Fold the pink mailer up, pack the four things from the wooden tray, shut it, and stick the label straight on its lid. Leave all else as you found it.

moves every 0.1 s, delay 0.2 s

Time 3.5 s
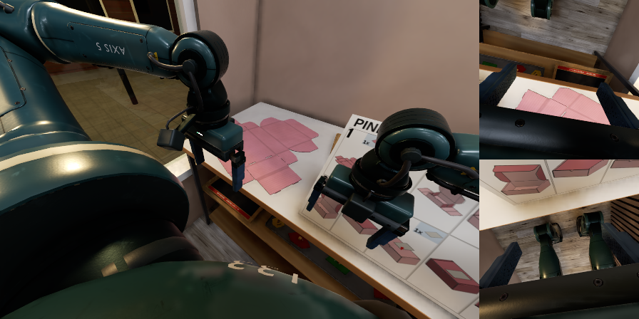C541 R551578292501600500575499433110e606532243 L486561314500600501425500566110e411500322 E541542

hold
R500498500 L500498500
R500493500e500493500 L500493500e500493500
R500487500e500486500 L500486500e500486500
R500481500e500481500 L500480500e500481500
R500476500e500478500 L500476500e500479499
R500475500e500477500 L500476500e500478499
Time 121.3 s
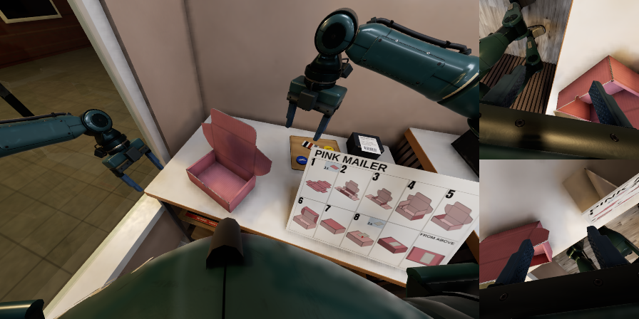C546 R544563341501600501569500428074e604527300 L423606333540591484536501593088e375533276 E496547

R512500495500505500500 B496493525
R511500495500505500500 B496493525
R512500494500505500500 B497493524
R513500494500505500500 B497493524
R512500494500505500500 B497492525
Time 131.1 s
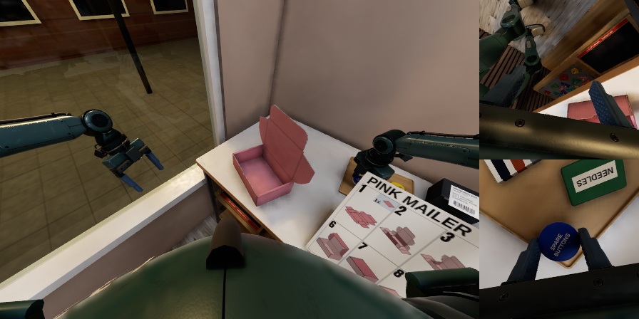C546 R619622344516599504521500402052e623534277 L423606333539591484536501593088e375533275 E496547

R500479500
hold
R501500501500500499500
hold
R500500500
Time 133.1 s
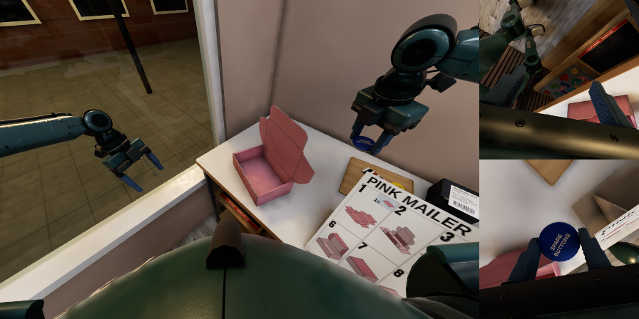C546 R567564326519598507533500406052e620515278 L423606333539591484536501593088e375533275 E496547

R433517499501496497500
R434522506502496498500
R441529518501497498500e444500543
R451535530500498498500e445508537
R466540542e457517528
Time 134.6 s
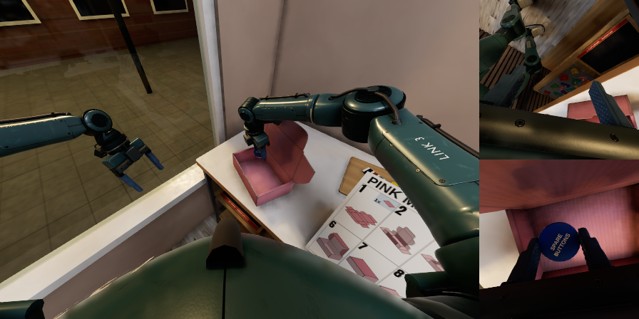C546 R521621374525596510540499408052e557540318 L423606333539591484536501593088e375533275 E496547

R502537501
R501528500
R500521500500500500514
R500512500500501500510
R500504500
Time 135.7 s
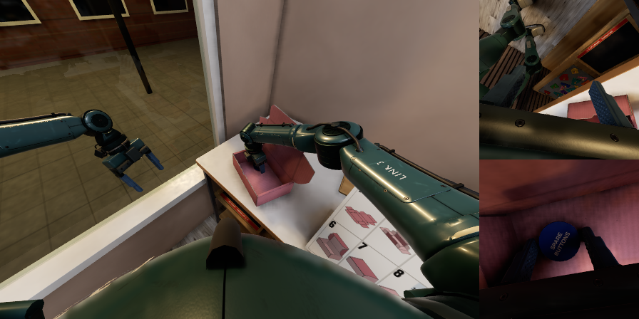C546 R522637374525596511539500408062e552551316 L423606333539591484536501593088e375533275 E496547

R496447494
R498444487
R502446478
R507451464e533462495
R510456453e536464491
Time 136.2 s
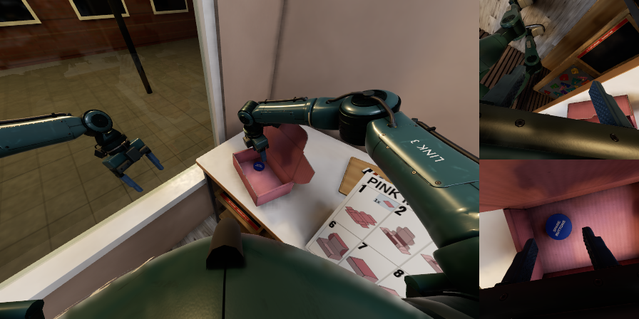C546 R521610370525596511539500408062e563532318 L423606333540590484536501593088e375533275 E496547

R512459448e537467487
R513459447e533470485
R515459448
R519460450499499500500
R530462457
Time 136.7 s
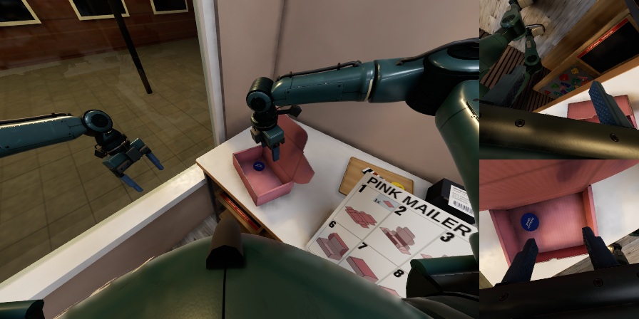C546 R527584341525596511540501408062e582514310 L423606333540590484536501593088e375533275 E496547

R542465466499499499500
R554471478499498499500e550492462
R562477489499498499500
R566482497499498499500
R567487501499498500512
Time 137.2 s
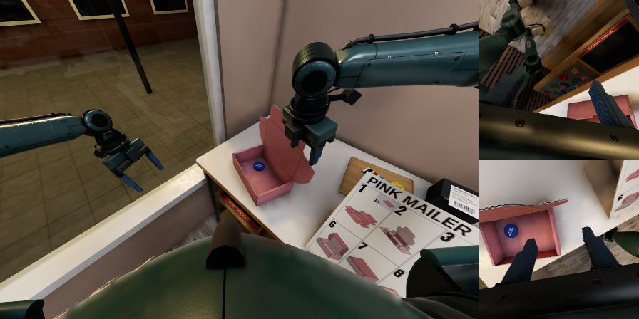C546 R551567326525596512543501410062e607509292 L423606333540590484536501593088e375533276 E496547

R567493505500498500500
R568498508500498499500
R569503510499497499500
R568506512
R568508513500498499500
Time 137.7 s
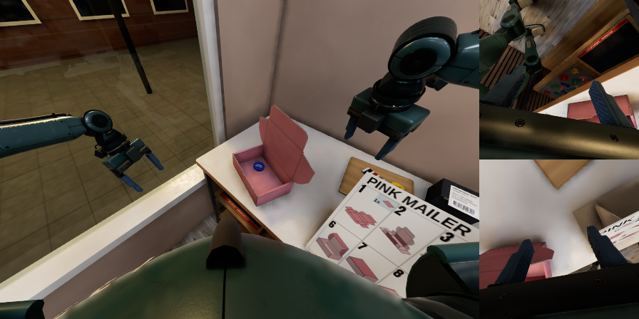C546 R587564328523596513547500412074e626521268 L423606333539591484536501593088e375533275 E496547

R568509513500498498500
R568510513500498499500
R568511513500498499500
R565518512500497499500
R559527510
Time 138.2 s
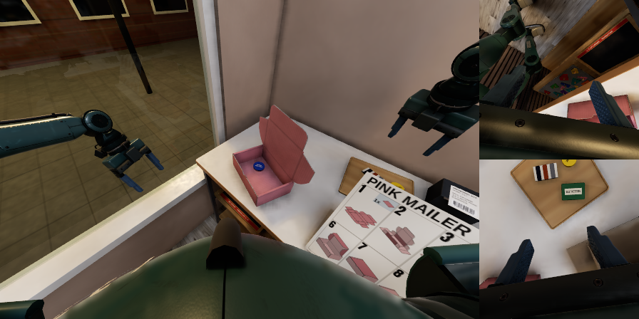C546 R622569335523596513550500414074e630530257 L423606333539591484536501593088e375533275 E496547

R548538507501498499500
R537547504501498499500
R526553502500498499500
R520557501
R517558500500499499500
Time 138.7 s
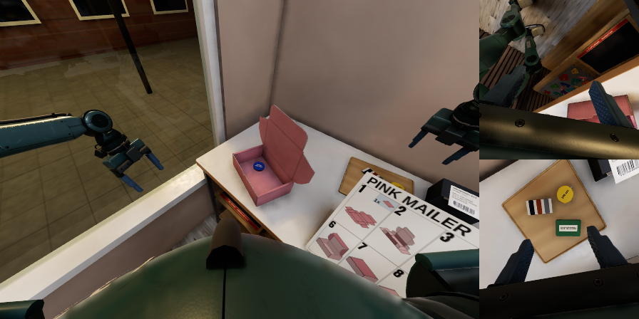C546 R645590338523596514554500416074e631533255 L423606333539591484536501593088e375533276 E496547

R517556499500499500500
R515549499501499500500
R511540499
R506523499500499499500
hold
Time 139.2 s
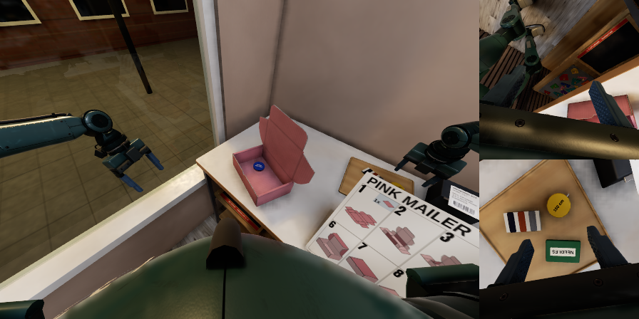C546 R653617338523596515555500417074e629536261 L423606333539591484536501593088e375533275 E496547

hold
hold
R507509505500511500496
R513518509501523499500
R515521511501528498500
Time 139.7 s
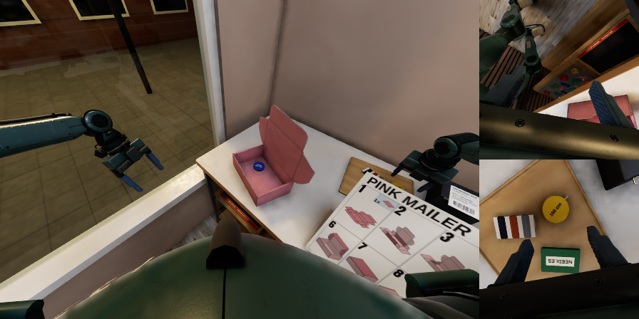C546 R655620339524596514550500414073e629536264 L423606333539591484536501593088e375533276 E496547

R516521510500528498500
R513524508500524498500
R509527506501518499500
R505524504501510499500
R502518501500503499460
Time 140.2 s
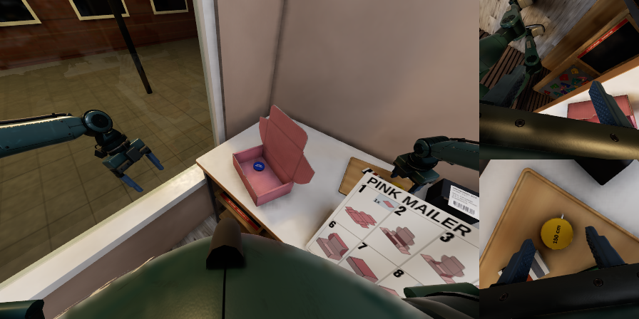C546 R662633343530595502506500400070e620545281 L423606333539591484536501593088e375533275 E496547

R501510500500500500460
R500503500500500500460
R500502498499500500460
R500502498499500500460
R501502498499500500490
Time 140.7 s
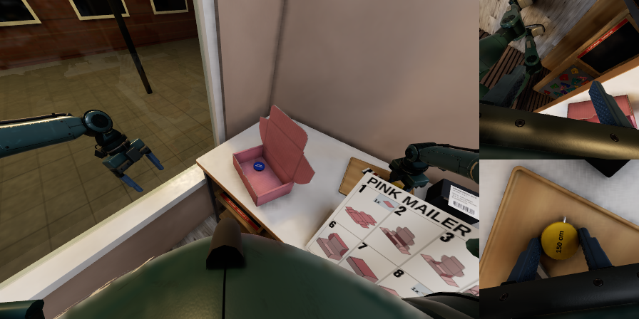C546 R662637344531595501503500400049e617549284 L423606333539591484536501593088e375533276 E496547

R501500498499499500490
R501489499499499500490
R501475500
R500461501e511475488
R500453500e512472485
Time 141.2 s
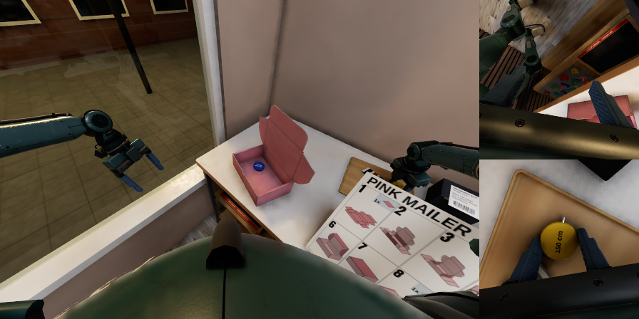C546 R662630344531595501504500400048e619546282 L423606333539591484536501593088e375533275 E496547

R500456500
R500463500
R500480500
R500493500
R501500500
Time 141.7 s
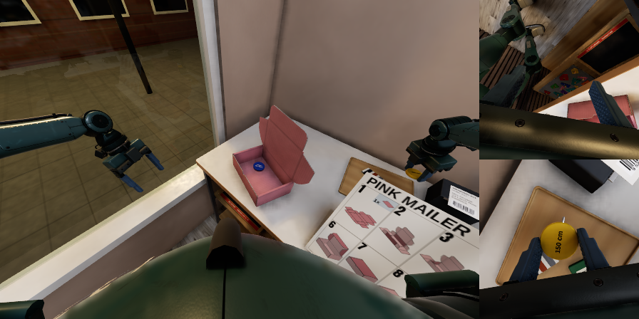C546 R662612344531595501504500400048e624536276 L423606333539591484536501593088e375533276 E496547

hold
R499498500
R492486498
R485471497501499500500
R478456495500498500500
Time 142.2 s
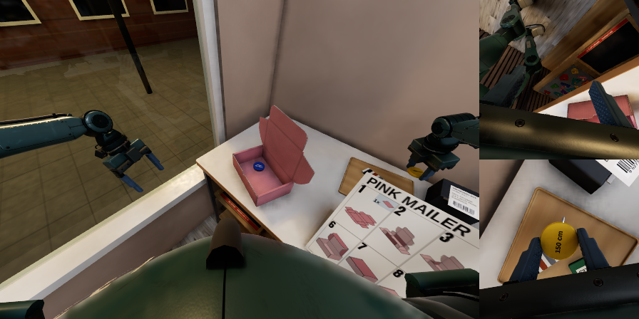C546 R660608343531595501504500400048e624535275 L423606333539591484536501593088e375533275 E496547

R473446493500497500500
R469442492500497500500
R467444491499497500500
R460451490499497500500
R451459490499496500500
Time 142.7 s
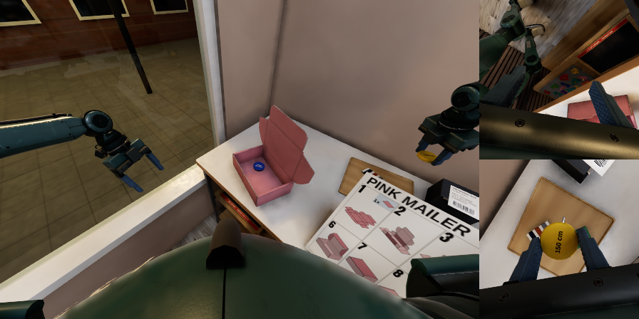C546 R646582340531595503509501400048e629530263 L423606333539591484536501593088e375533276 E496547

R443471488499496500500e499492499
R437481488499496500500
R435488487499496501500
R434491487499496501500
R433492487499495501500
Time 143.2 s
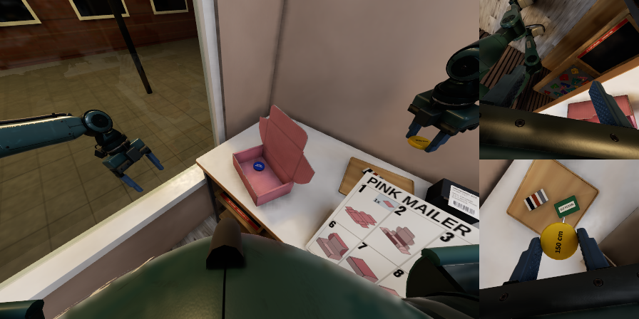C546 R616567333531595505516500401048e629526263 L423606333539591484536501593088e375533276 E496547

R433493487499495501500e489486524
R434494488499496501500e485481528
R433495489499495501500e480480533
R432500491499495501500e475482538
R431505493499495502500e469483541
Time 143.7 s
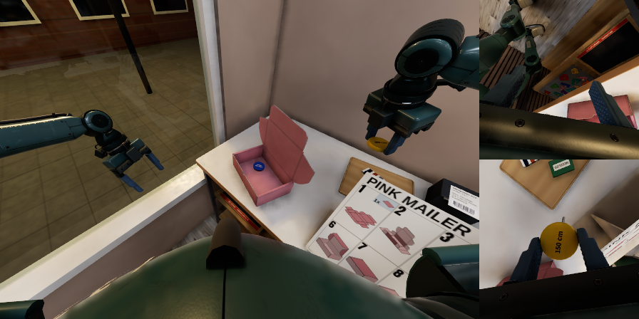C546 R580563327531595508525500403048e622518277 L423606333539591484536501593088e375533276 E496547

R432511496499494502500e463486542
R432516499499493502500e456490543
R434521505499494502500
R437525511499494502500
R444531522
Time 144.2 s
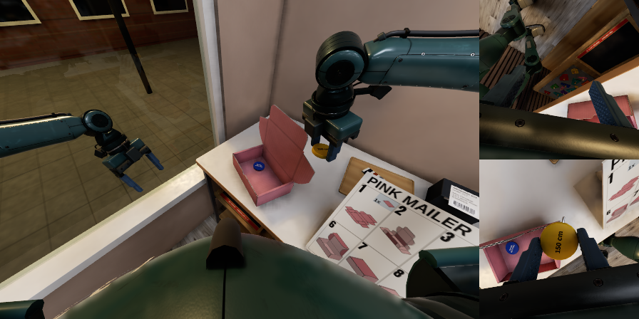C546 R542570327528595510536500407048e601512299 L423606333539591484536501593088e375533276 E496547

R453536533500497501500
R463540542
R471542546e462522518
R475542548e461524515
R476542549e460527512
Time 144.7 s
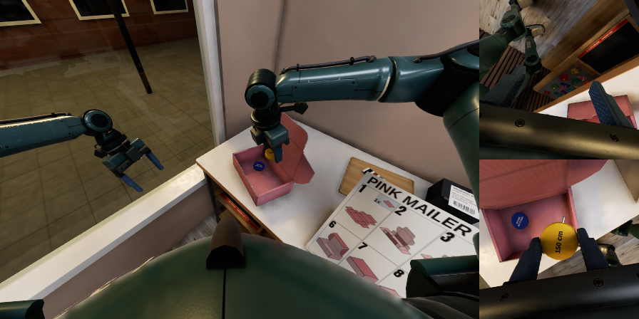C546 R521589347528595511539499408048e576521314 L423606333539591484536501593088e375533275 E496547

R476543547e457531509
R478543542e456531506
R482545530e462532501
R486546517e469531498
R489548507e476529495
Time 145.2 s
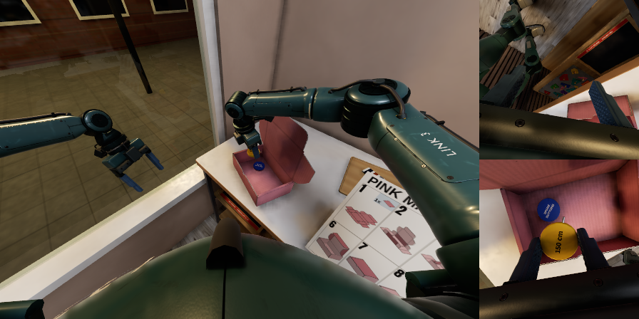C546 R511609367528596511539499408048e554536318 L423606333539591484536501593088e375533275 E496547

R491546502
R494542499
R497535498500500501500
R498527499
R499520500500500500514
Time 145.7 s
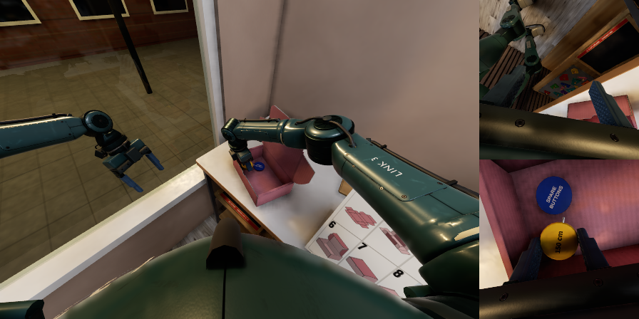C546 R508632369527596511539500408048e543552315 L423606333539591484536501593088e375533276 E496547

R499511500500500500510
hold
hold
hold
hold
R501484500
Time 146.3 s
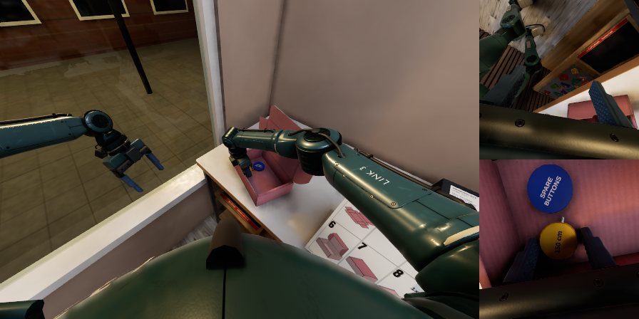C546 R507638369527596511539500408058e541555314 L423606333539591484536501593088e375533276 E496547

R502467501
R506453502e519467510
R508446500
R512444493
R515446482
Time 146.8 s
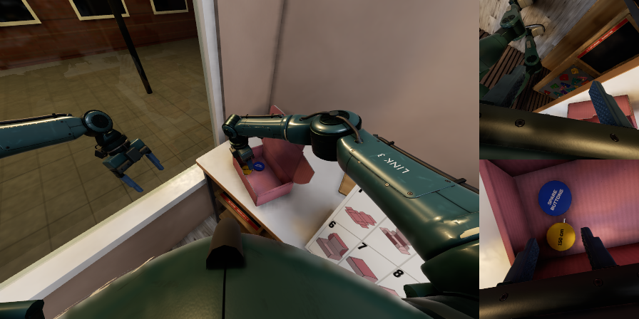C546 R510616369527596512540500408058e549543317 L423606333539590484536501593088e375533276 E496547

R519450469e543463498
R522456457e544464494
R523458450
R523459450
R525459451499499500500
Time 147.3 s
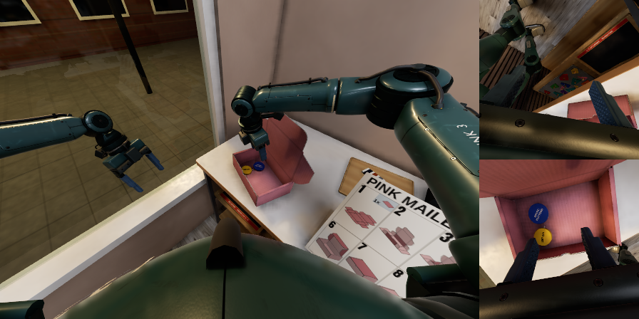C546 R520591348526596512540501408058e572524316 L423606333539590484536501593088e375533276 E496547

R528460452499498500500
R537462459498494501500e545481474
R546466468497489502500e554486465
R556472480496483503500e560497456
R562478490495479504500e561509449
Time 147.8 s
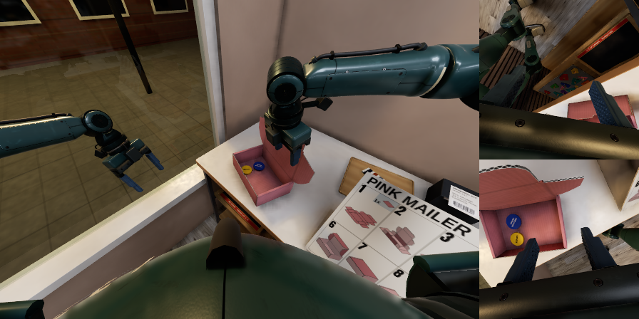C546 R537572328523596513548501413058e597513302 L423606333540590484536501593088e375533275 E496547

R564483496494477504500e555515445
R566487499495476504520e546519443
R567493502496476503500
R568498503497476502500
R568504505498475501500
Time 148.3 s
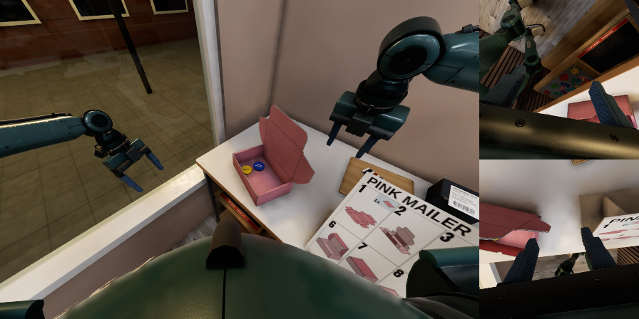C546 R571564325509599512580500440058e624522273 L423606333540590484536501593088e375533276 E496547

R568509506499475500500
R568512506500475499500
R566514506500476499500
R563522505500477499500
R558531503500478499500
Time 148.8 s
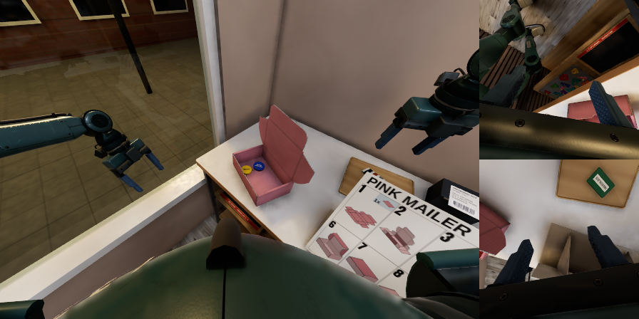C546 R607568328502599513599501483078e631532253 L423606333539591484536501593088e375533276 E496547

R546540501500482499500
R536547498500485500500
R527553497500488500500
R523555496500490499500
R521556495501490499500
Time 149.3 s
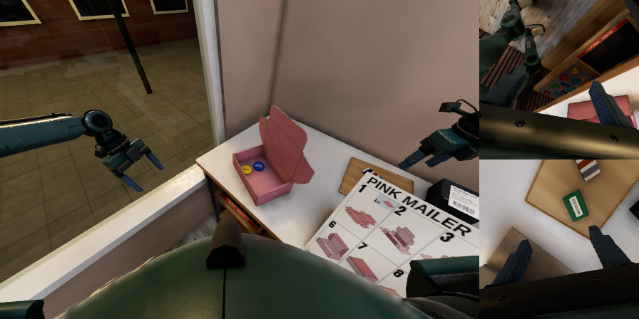C546 R630590328497599513599501515078e632535246 L423606333539591484536501593088e375533275 E496547

R520554495501490500500
R518548496500492500500
R514537497500494499500
R508521498
R503507499500499500500
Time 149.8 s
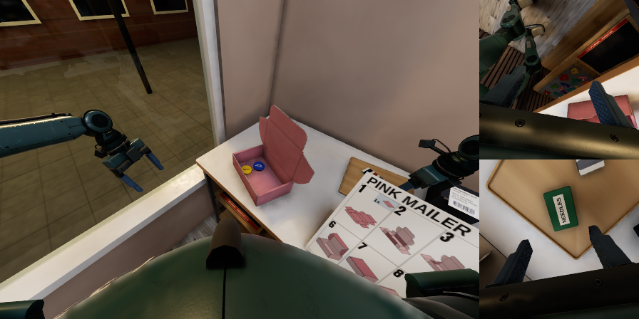C546 R640617326496599513595500531078e632536249 L423606333539591484536501593088e375533275 E496547

hold
hold
hold
hold
R497513508
R495527515
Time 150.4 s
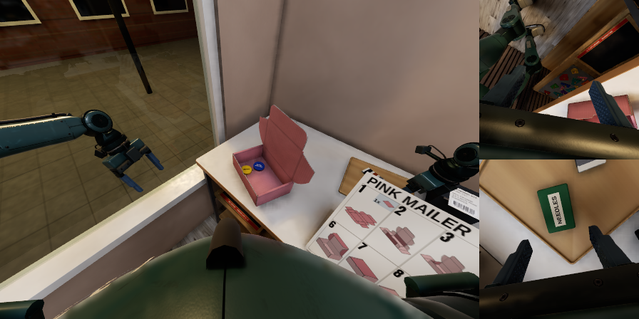C546 R640619325495599513595500532078e632536250 L423606333539591484536501593088e375533275 E496547

R495536516
R496536512
R498529506
R499521501
R500511500
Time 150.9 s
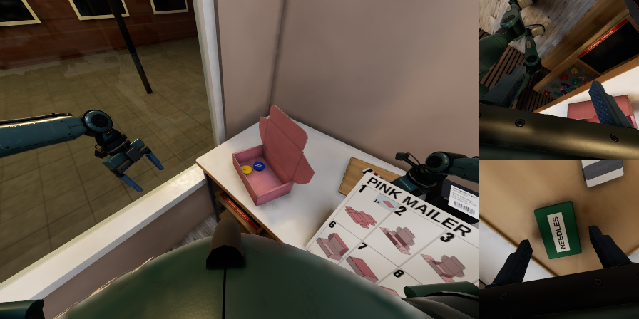C546 R638636332495599512595500532078e629540264 L423606333539591484536501593088e375533275 E496547

hold
hold
R500500500500500500460
R500500500500500500460
R500500500500500500460
R500500500500500500460
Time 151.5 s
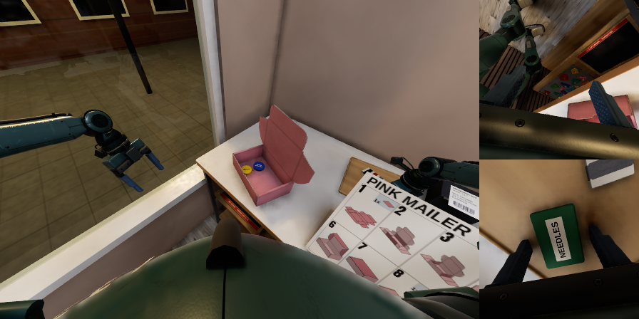C546 R639638332496599513595500532071e628541265 L423606333539591484536501593088e375533276 E496547

R500500500500500500460
R500500500500500500490
R500498500500500500490
R500488500500500500490
R500474500
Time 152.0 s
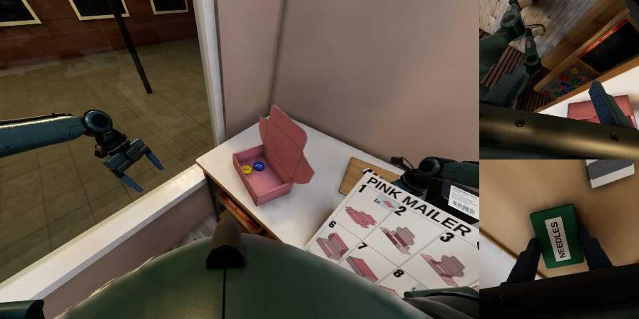C546 R638638332496599513595500532053e628541265 L423606333539591484536501593088e375533275 E496547

R501461500
R501453501
R500455500
R500463500
R500479500
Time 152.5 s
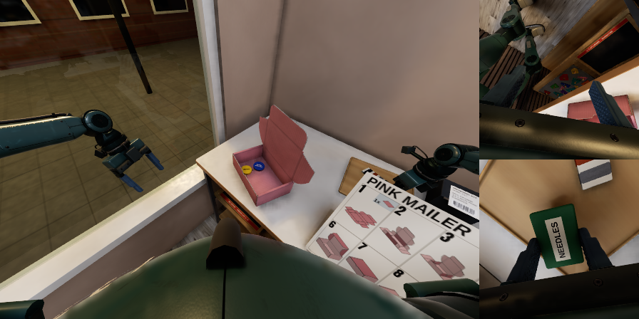C546 R639620332496599513595500532053e631536256 L423606333539591484536501593088e375533276 E496547

hold
R500500500
hold
R499498500
R495485500501503500500
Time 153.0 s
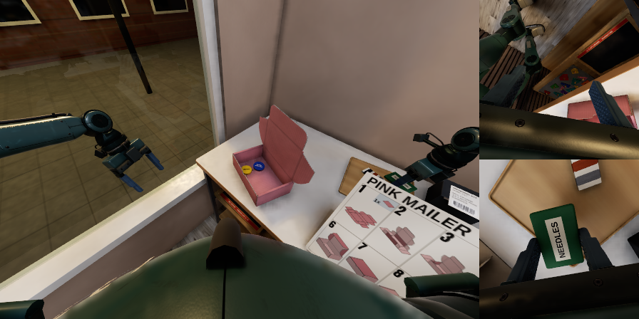C546 R639612332496599513595500532053e631536254 L423606333539591484536501593088e375533275 E496547

R489469499501507500500
R482452497500510500500
R477442496499512500500
R472438496499514500500
R468441496500516500500
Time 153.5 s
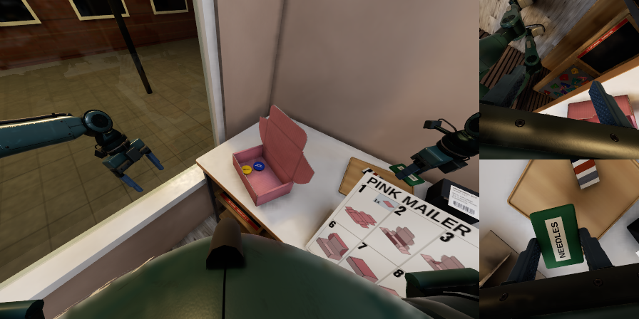C546 R630589331498599514599500516053e632534248 L423606333539591484536501593088e375533276 E496547

R458451496500518501500
R448461495499521501500
R440473494499523500500
R435482494500524500500
R432488494500524501500
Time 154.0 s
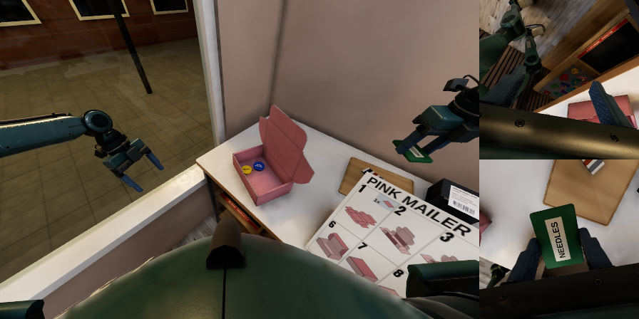C546 R604567328504599514597499478053e631532253 L423606333539591484536501593088e375533276 E496547

R431490494499524502500e488483538
R431494495499525501500e483479545
R431498497500525500500e478480549
R431507498500525500500e470482553
R432512499501525500500e462484554
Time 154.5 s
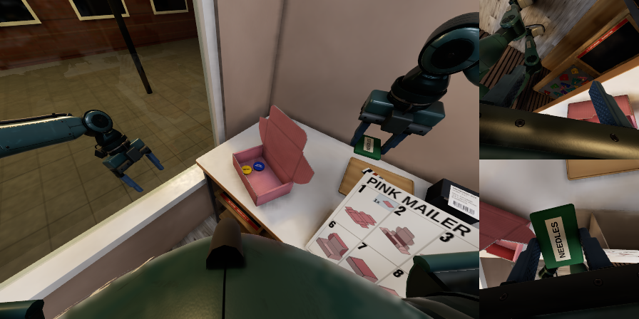C546 R571564326510599511580499440053e624524275 L423606333539591484536501593088e375533276 E496547

R432517502501524500500e455488554
R435522505500523500500
R442530514500519500500
R451538524501515500500
R464545534501509501500
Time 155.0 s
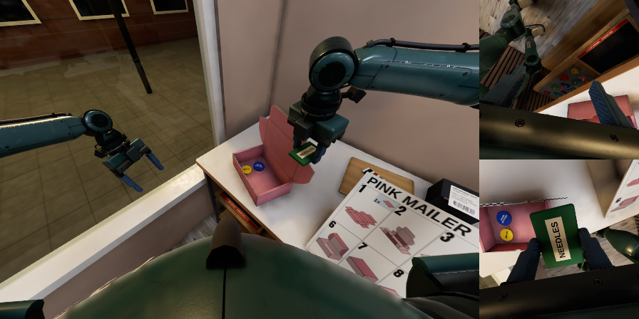C546 R536573328516599507547499412053e599520302 L423606333539591484536501593088e375533276 E496547

R475550541
R482552544500501501500e470525516
R485550543e468523514
R488542537
R491532528
